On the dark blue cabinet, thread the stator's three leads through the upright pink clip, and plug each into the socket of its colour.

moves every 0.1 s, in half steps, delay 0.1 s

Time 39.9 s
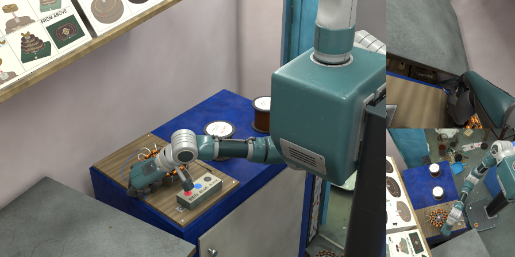C534 R453745530482592535406495465000t518539605i519553607m506544572r490540564l479539557e564710532

R499498497t500501500i500499500m500500497r500500497
R499486497m500500497r500501498
R497470501l500501499
R494454506498502503500
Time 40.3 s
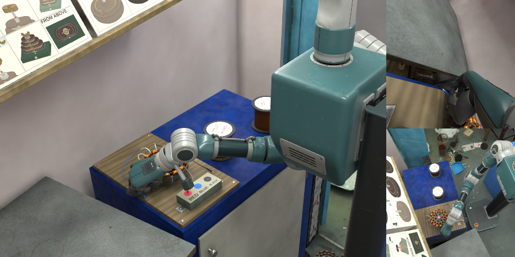C534 R453743530482592535406495465000t517539606i519553607m506544568r490541561l479540555e564710532

R491444511497502505500
R494442522496504507500e492482542
R497448536492504509500e500480554
R505460554488506512500e517482554
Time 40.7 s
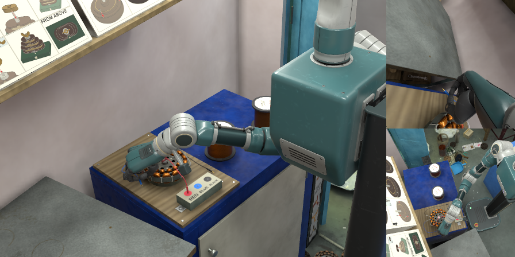C534 R451732534479592533406490468000t517539606i519553607m506544568r490541561l479541554e562708537

R509468566487506513500e530480562
R514474574488506516500e537486552
R516478575487506518500e539494532
R516484563486500515500
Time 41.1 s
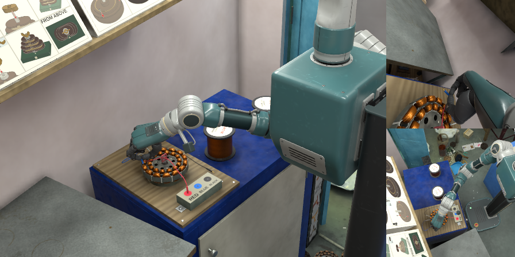C534 R453726548470592525406477474000t517539606i519553607m506544568r490541561l479541554e567704548

R515486549490492513500
R516494533493480512500
R516500516496470511500
R517502510496466511500
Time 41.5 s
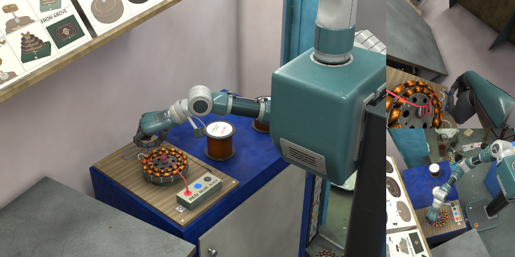C534 R456724558460590515412466467000t517539606i519553607m506544568r490541561l479541554e575701557

R516504508497466510500t500502499i500498499
R515508506497468510500t501503499m500500499r499501499
R514510504498472508500l500500499
R513518498497482505500t500502499
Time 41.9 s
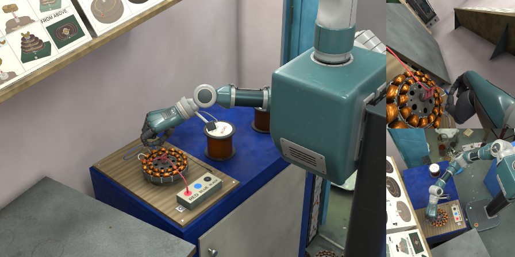C534 R459725560451587501425459449000t518539606i519553607m506544568r490541560l479541554e579694566

R510522494498490503500
R505518491i500499500l500500501
R500506496m500500501
hold
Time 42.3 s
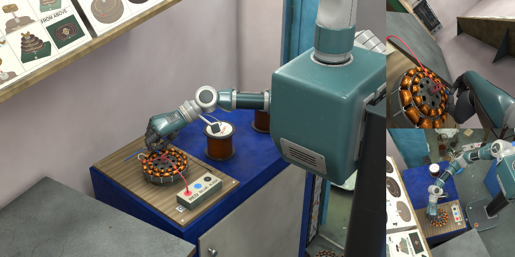C534 R461728559449586497429457444000t518539606i519553608m506544567r490542560l478541554e580695565

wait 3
R500498496
hold
R500498496
hold
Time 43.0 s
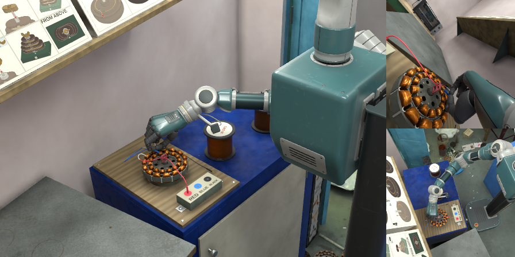C534 R460728559450586497429457444000t517540606i519553608m507544568r490542560l478541555e580695565

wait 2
R506502494507496504500
R509504489514494508500
R512502488510496506500
R510500487
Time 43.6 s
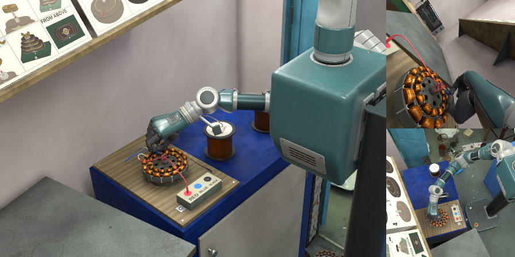C534 R461729558447585500432457441000t517540606i519553608m507544568r490542560l478541555e581695565

R509500489
R509500489
R509498489
R509498489
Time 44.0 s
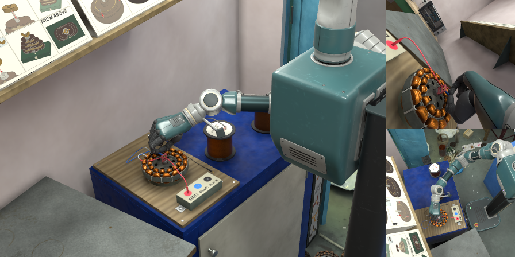C534 R463729557446584501433458439000t517540606i519553608m507544568r490542560l478541555e584696565

R505500491
Ri501498499r500500501
hold
hold
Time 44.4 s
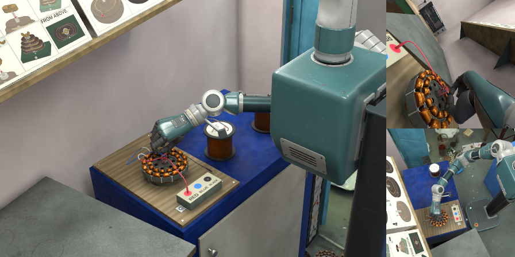C534 R464729555446584501433458440000t517539606i519553608m507544568r490542560l478541555e585696565

R505498491503498502500
R511496486507498504500
R515498483507498504500
R514498485507498504500
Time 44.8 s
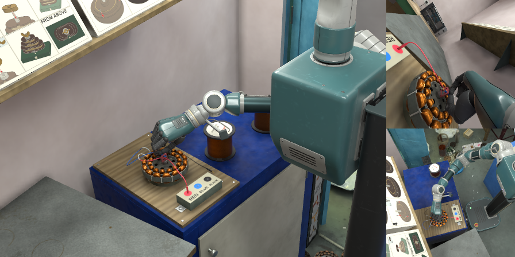C534 R465728554445584502434458438000t517539606i520553608m506544568r490542561l478541555e587696564

Rt500501500i500499500
R502500492t500499500i500501500
R502500492500498500500t500498500
Rt500497500i500502500
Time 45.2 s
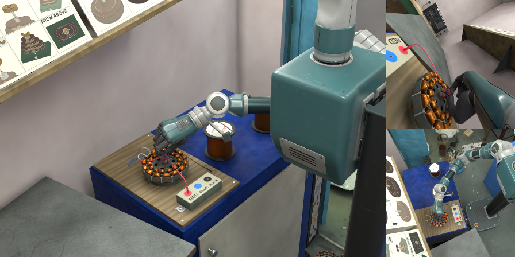C534 R467728553443582504435459436000t517539606i520553608m506544568r490542561l478541555e589696564

Rt501497500i500503500
Rt501495500i500507499m500500501r500500501l500500501
Ri499507499m500500503r500499503l500499502
Rt500498500i499506499m500500504l501498503
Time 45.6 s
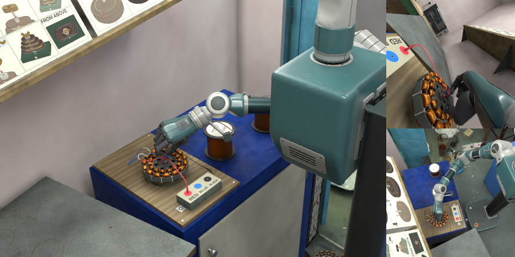C534 R467728553443582504436458436000t517535606i519557608m506544568r490542561l478541555e589696564

Ri499504500m500500504r500499503l501499503
Ri499502500m500500503r500500502
Rr500500502l500500502
Rt500503499i500497499m500500499r501500500l501500500
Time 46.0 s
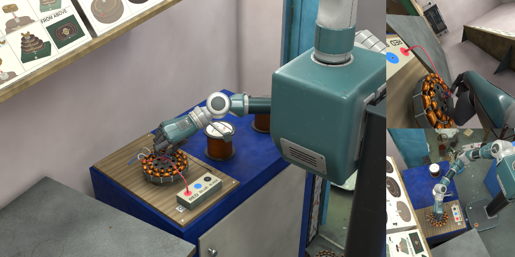C534 R467728553443582503436458436005t517533606i518564607m506544573r490540565l479539558e589696564

Rt500502499m500500497r500500498l501500498
Ri500498500r500500497
R501496498m500500497r500500497l500500498
R503486502l500501498
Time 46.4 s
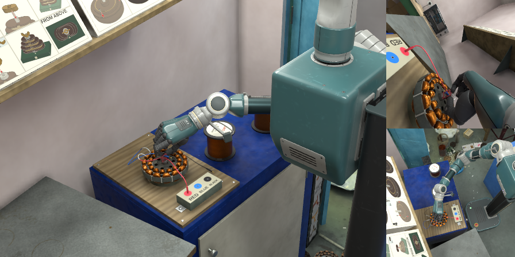C534 R467728553443582503436458436003t517535605i518562607m507544571r490541563l479539557e589696564

R504478505499500497500m500500498r500501498
R505480503493496491500t500501500i500499499
R505488499488490486500m500500499l500500499
R504494498486490485500t500498501i500501501m500500506r500499505l500499504
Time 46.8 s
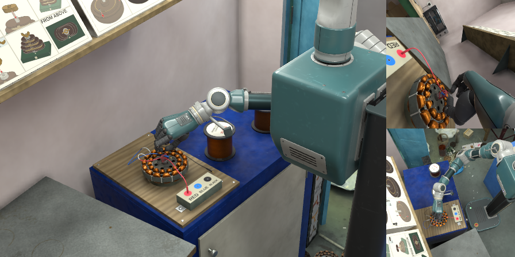C534 R468725554446584501435459436002t517535605i518561607m507544569r490541561l479540555e588695566

R502498497492494490500t501500500i500499500m500500505r500499504l500499504
Rt501503499i501496499m499500500r499500500l501500500
Rm500500497r500500497
Rt500499501i500500501m500500502r500500502l500500501
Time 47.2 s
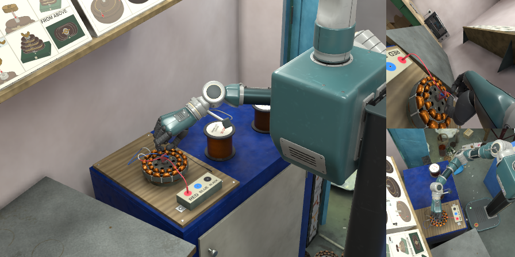C534 R469725554452587493435459435001t518536605i518560607m506544572r490540564l479539558e586693568

R502500497494496494500t499498501i499501501
R503500495486490485500t499497502i499501502
R501500494480486479500t499500500i500499500
R502500492479484476500t500500501i500499500
